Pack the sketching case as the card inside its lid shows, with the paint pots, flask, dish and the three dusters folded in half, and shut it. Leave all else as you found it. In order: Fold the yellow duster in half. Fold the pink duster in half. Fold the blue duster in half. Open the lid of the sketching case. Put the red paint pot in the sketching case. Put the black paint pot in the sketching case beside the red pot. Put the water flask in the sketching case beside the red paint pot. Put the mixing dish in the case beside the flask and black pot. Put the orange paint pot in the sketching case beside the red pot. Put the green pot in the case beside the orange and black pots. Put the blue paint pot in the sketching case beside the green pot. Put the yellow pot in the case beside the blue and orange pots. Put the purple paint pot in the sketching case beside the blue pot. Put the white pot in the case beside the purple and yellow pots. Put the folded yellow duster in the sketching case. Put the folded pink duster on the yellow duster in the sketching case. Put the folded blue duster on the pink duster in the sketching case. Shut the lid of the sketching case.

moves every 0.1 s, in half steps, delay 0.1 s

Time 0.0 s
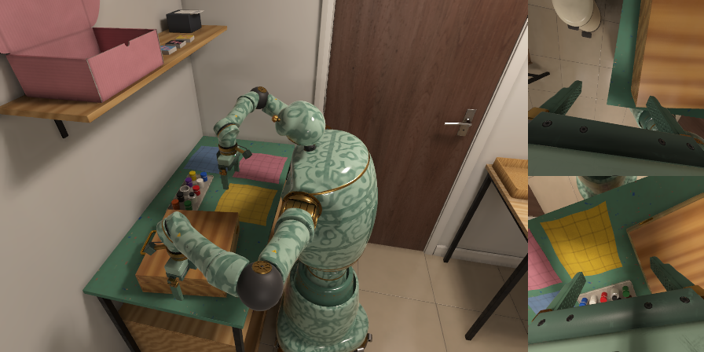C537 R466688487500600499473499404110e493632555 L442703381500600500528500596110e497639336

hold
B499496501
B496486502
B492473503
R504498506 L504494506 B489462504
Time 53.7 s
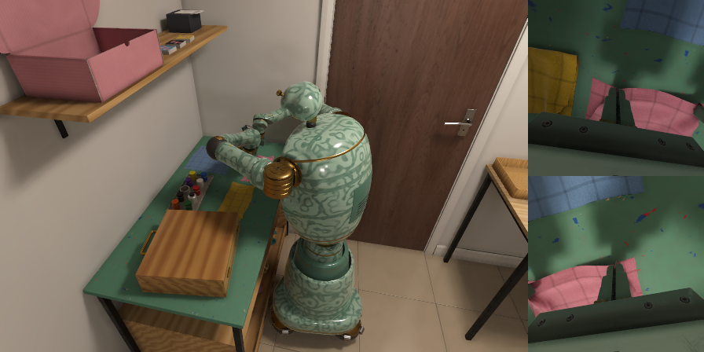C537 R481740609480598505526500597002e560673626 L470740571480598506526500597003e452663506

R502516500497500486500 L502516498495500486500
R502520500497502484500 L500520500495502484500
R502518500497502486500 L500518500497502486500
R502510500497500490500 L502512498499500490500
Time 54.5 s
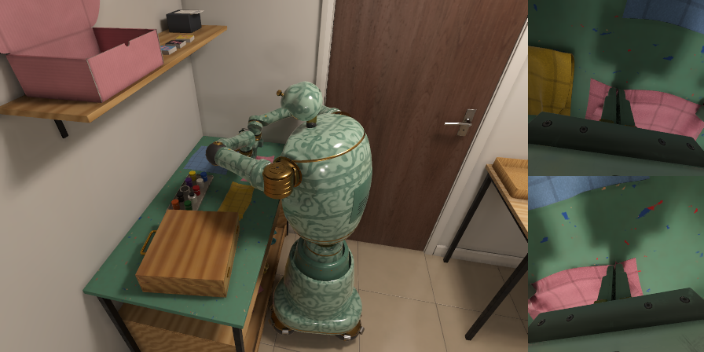C537 R481744609492600502527500596002e554673624 L470745570492600502527500596003e451669504

R502502504 L500498496
R503502508500500500526 L497500492500500500516
R503500510 L497500490
R505498510500500502511 L499498488500500500510
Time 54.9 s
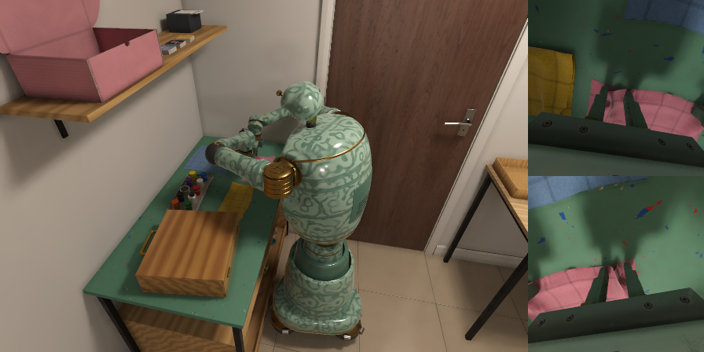C537 R481745610492600502526500596030e555673624 L470745570492600502527500596031e451669504

R505496510 L499496488
R503492508 L497492490
R500480504 L500482494
R500468500 L500470498
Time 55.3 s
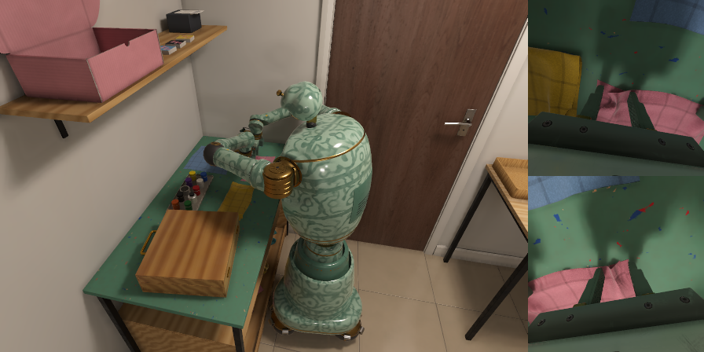C537 R482744613491600502526500596041e556673625 L469744568492600502527500596041e449668502

R496458500 L496458502
R488452505 L490454507
R477462512 L479462512
R467474518500500500497 L469472514500500502497
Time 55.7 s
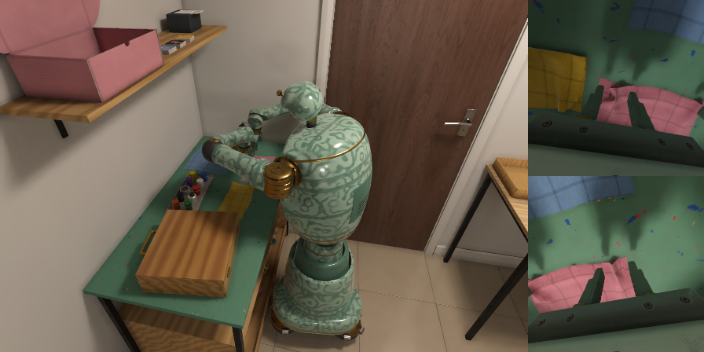C537 R481736613491600502526500596041e556669625 L468736568492600503527500596041e448663501

R458486523 L461482519
R452490525502500502496 L456488523500500502496
R450492528 L452492525
R448492528 L452492525500500502500
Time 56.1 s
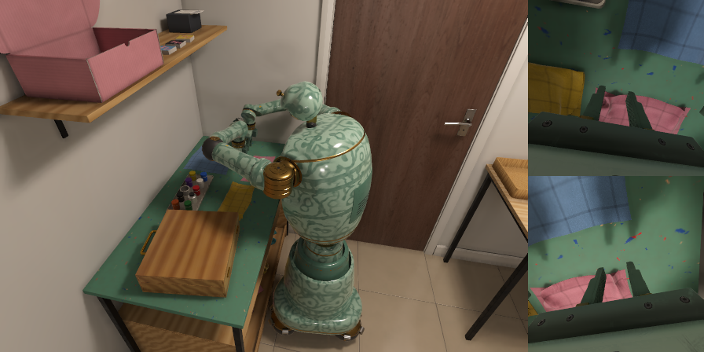C537 R472732618491600502526500596036e548667622 L460732572491600502527500596036e449662502

R446494528502500502500 L450492526
R448496528502500504500 L450494526
R460496523 L461494521
R473496516500500502497 L473496514502500504497
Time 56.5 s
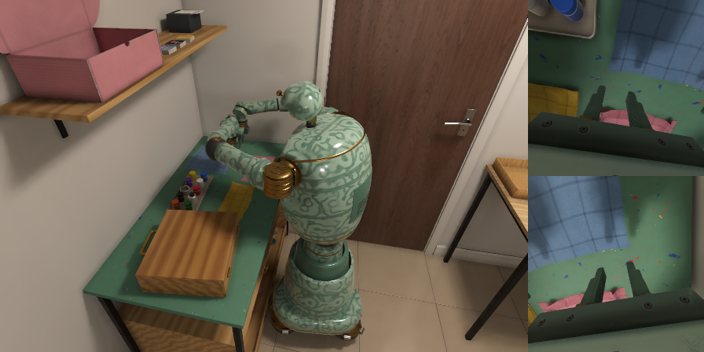C537 R460731624490600502526500596036e537667616 L449731578491600502527501596036e452664505

R486496507 L488496507
hold
hold
hold
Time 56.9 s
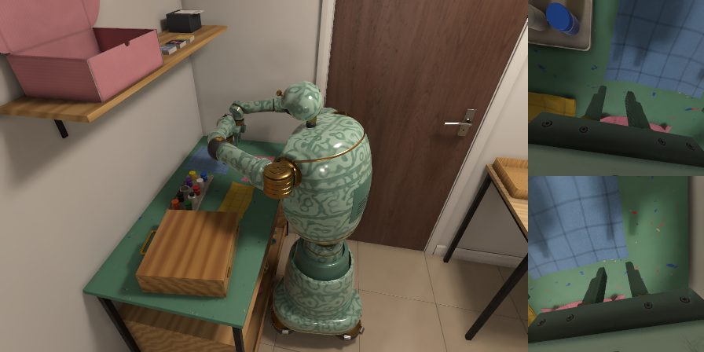C537 R456730626490599502526501596033e533668613 L446730580489599503527500596033e453665507

hold
hold
R500506500 L498508500500500498500
R498516502500500496500 L496518500498498496500
R496526502500500494500 L494528500498498494500
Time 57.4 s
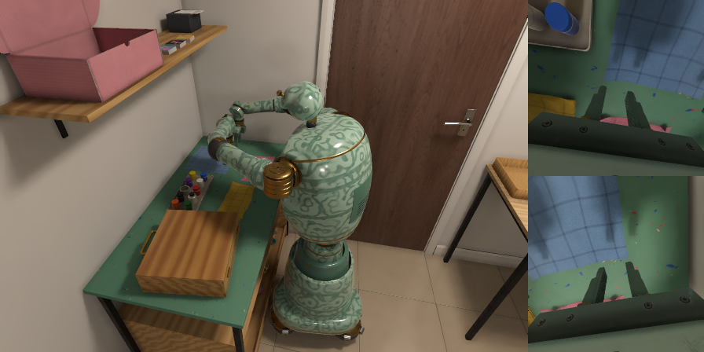C537 R456732626490599502526500596033e533668613 L445731580490600502526500596033e453665507

R496530500500500494500 L494532500500500494500
R498532500500500494500 L494536502500500494500
R496532502500498494500 L492536503498500494500
R494530502500498494500 L492536503498500494500
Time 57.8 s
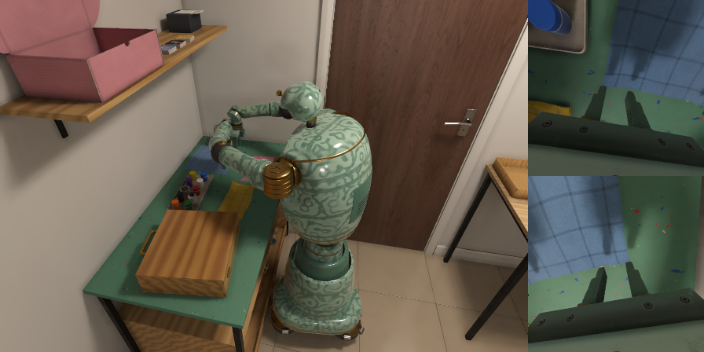C537 R455738627495600501526500596033e528671609 L444739580495600501526500597033e455671509

R496530502500500494500 L494536502500498494500
R496522502500500494500 L496526500500498494500
R498516500 L498518500
R500506498 L498508500
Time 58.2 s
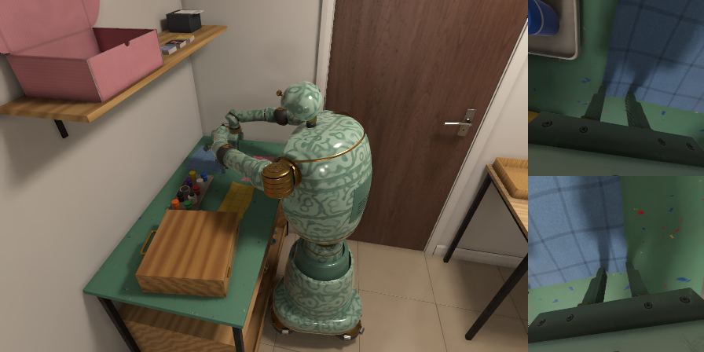C537 R454745627500600500526500597033e521676600 L442745581500600500525500597033e460676512

R502502500 L500502500
hold
hold
hold
R500502500 L500502500
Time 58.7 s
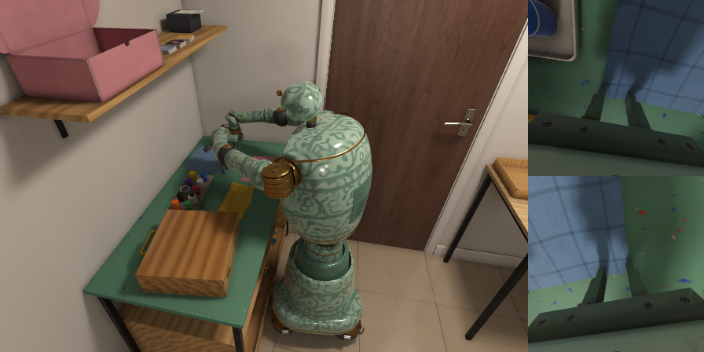C537 R454745627500600501526499597033e520677599 L442746581500600500525500597033e461677512

R500506500 L500506500
R500508498
R500510500 L500508500
R500512500
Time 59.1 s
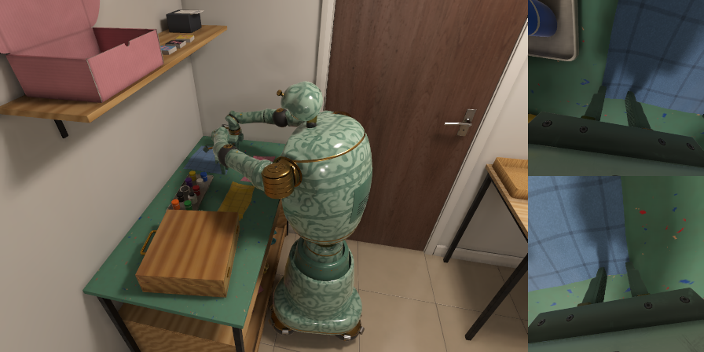C537 R454746627499600501526499597033e520677598 L442746581500600500525500597033e461677513

hold
R500510500500500498500 L500510500
hold
hold
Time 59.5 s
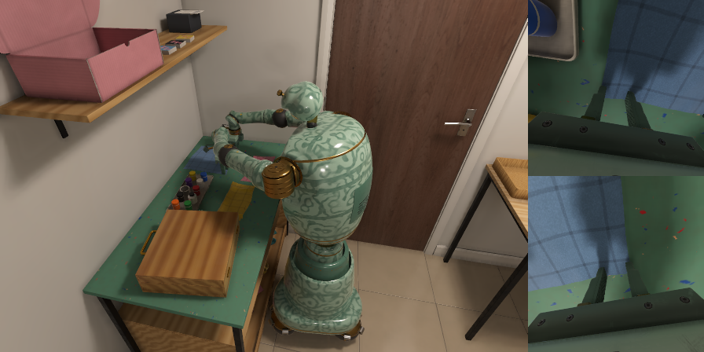C537 R454746627499600500526500597033e519678597 L442746581499600500525500597033e462677513

hold
R500510498502500498492 L500510502500500498492
R498510494 L502510504
R498510494502500500490 L503510508500500498490
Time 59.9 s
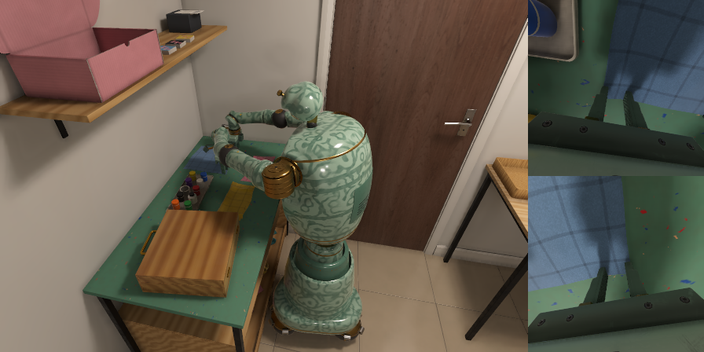C537 R454746627500600500526500597026e518678596 L442746581500600500525501597027e462678513

R498510494502500500492 L505508510
R498510496500500500490 L505510512500500500491
R498510494500500500491 L505510512
R500510496502500500494 L505510510500500500495
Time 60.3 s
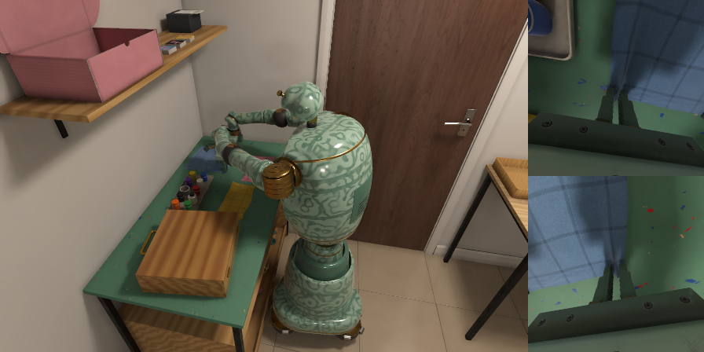C537 R454746625499600500526500597009e519677598 L442746582500600499525501597009e465678515

R498510494 L505510512502500498495
L503510510
hold
R500510498
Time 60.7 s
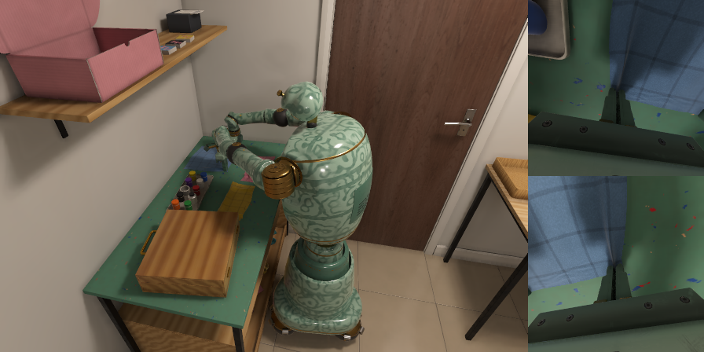C537 R454746624499600501526499597003e520677599 L443746584500600499525501597003e470678518

hold
hold
R504498496498500498500 L508496503
R508486495 L512482501500502498500
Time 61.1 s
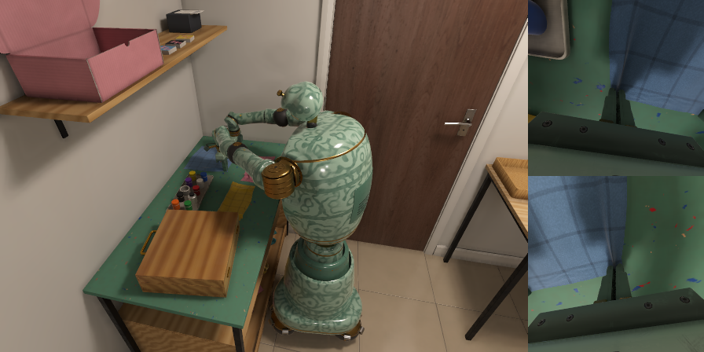C537 R454746624499600501526499597003e520677599 L443746584500600499525501597003e470678519

R514466495498500496500 L514464495500502498500
R520448493 L518450493
R519444491500500496500 L519444491500500496500
R518448493498502496500 L520446493
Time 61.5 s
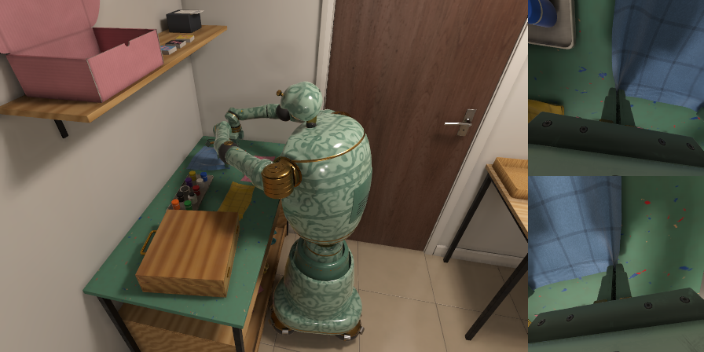C537 R457738623501600500526500597003e524672605 L446738583501600499526500597003e462674514

R518448493 L518448493500502496500
R520448495498500496500 L520448493500502496500
R520448493 L522446492500502496500
R520448493498500496500 L522448492
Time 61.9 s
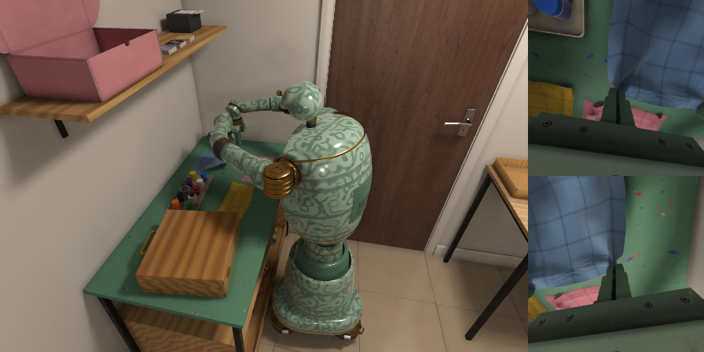C537 R460727622504600499526500597003e529665610 L450727582503600499527500596003e457668511

R522450492498502496500 L522450492498500496500
R524450492498500496500 L524450492498500494500
R526450492498500496500 L526452492e496464494
R525450490498500494500 L525450490500500496500
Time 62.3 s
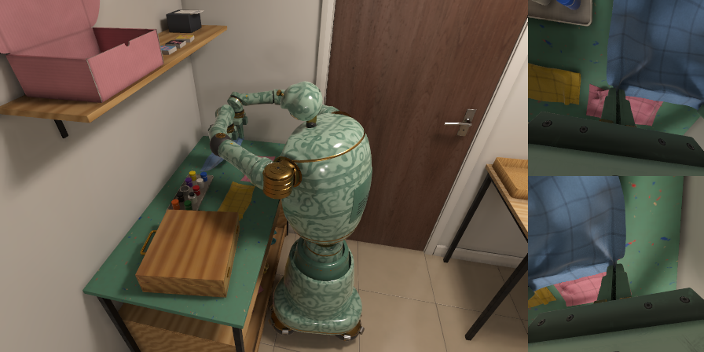C537 R465716620506600498526500597003e533658613 L455716580506600499527500596003e455662509

R527452490 L527450490498500496500
R527452490500500496500 L527452490498500496500
R528452492498500496500 L530452492498500496500
R527452490498500496500 L527452490500500496500
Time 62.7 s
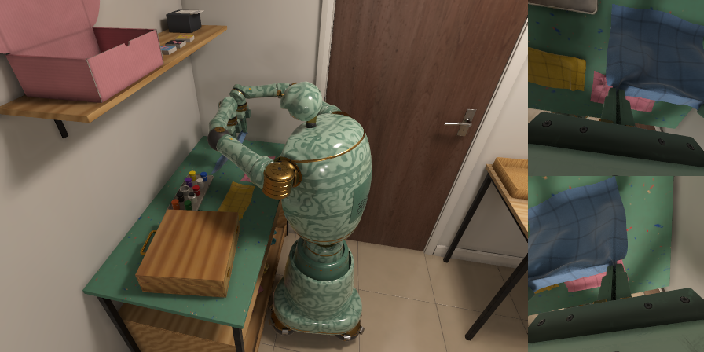C537 R471706619509600497526500597003e538651615 L461706579509600498527500596003e455654507

R528452492498500496500 L527452490500500496500
R528450492500500496500 L527452490498500496500
R528450492500500494500 L529452490498502496500
R528454492 L527454490498502496500
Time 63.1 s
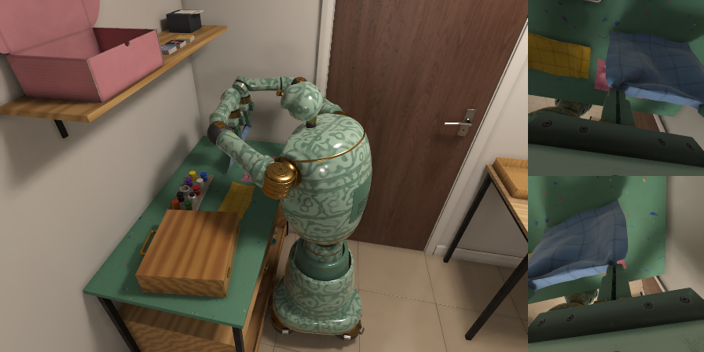C537 R477695617512599497526500597003e542644616 L467695577511599497527500596003e455647506

R522464492498500496500 L520462493500500496500
R516474493 L516474495
R506486498 L508488497
L502496498498500498500
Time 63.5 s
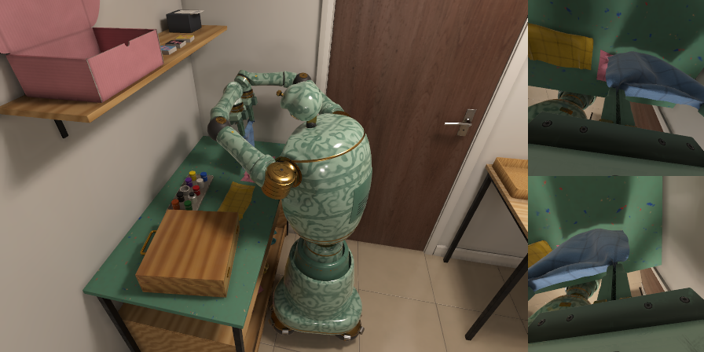C537 R481688616514599496526501597003e545639616 L471688576513599497527499596003e456642505

hold
R502500498 L502500500500500500500
hold
hold
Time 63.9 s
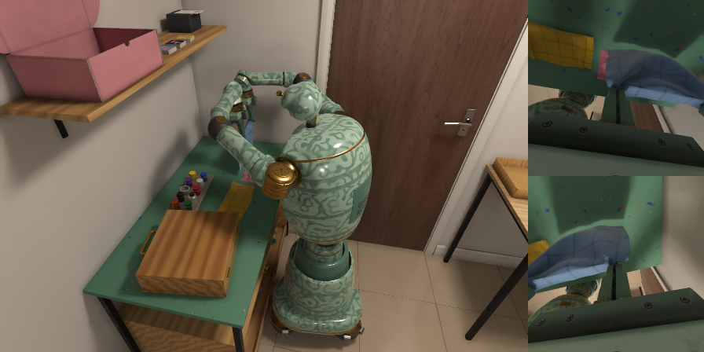C537 R481688616514599496526501597003e545639616 L471688576514599496527500596003e457642506

hold
hold
hold
hold
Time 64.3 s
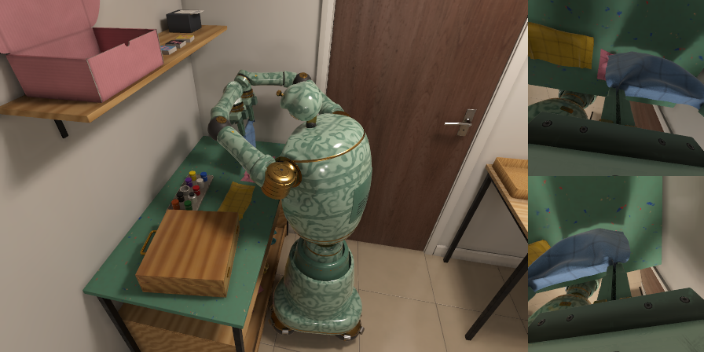C537 R481688616514599496526501597003e545639616 L471688576514599496527500596003e457642506

hold
hold
R492506503502502502500 L492506503500500502500
R482514505502502504500 L480514505502500504500
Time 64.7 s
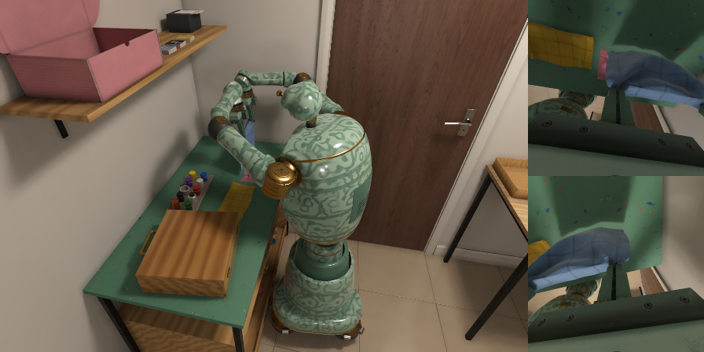C537 R481688616514599496526500597003e545639616 L471688576513599497527500596003e457642506

R472524506503500508500 L470524508502500506500
R465532509503500510500 L463530511503498510500
R463534511503500512500 L463532511503498510500
R463534511505500512500 L463532511503500510500
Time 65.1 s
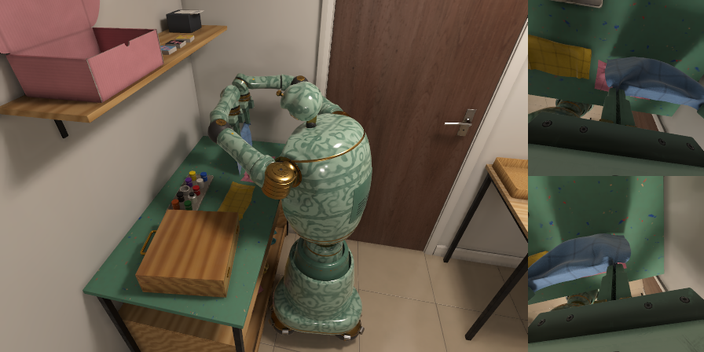C537 R474694618508600497527500596003e542643616 L464694578508600498526500596003e456645507

R465532511505500512500 L465532511503500512500
R467532510505500514500 L465534511503500514500
R465536511505500514500 L463536511505500514500
R465538511503500512500 L465538511505500514500
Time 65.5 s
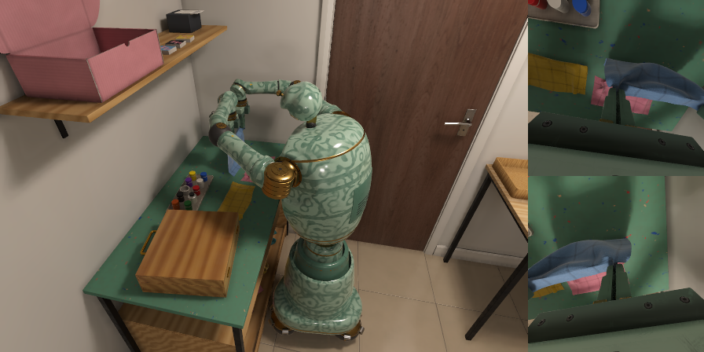C537 R466702620499600500527500596003e539648615 L456701580500600500526500596003e456650508

R467540508503500512500 L465538511505500512500
R469538508503498512500 L471538510503500510500
R472536508503500510500 L472536508503500510500
R474534508503500508500 L474536506503500508500
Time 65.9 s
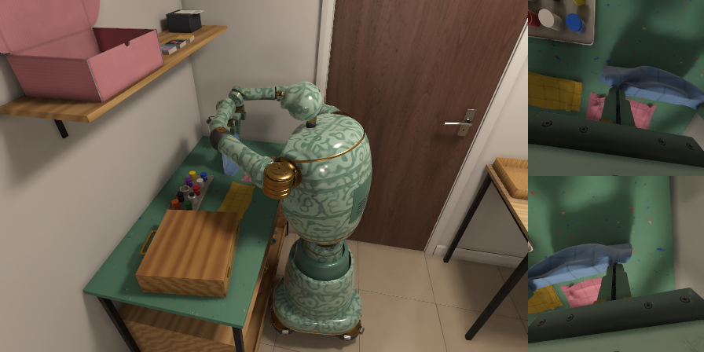C537 R458710622492600502527500596003e536655614 L448710582492600502527500596003e456655509

R474536508505500508500 L474536506503500508500
R474538506505500508500 L474538508503500508500
R474538508503500508500 L474538508505500508500
R474538508503500508500 L474540508505500508500
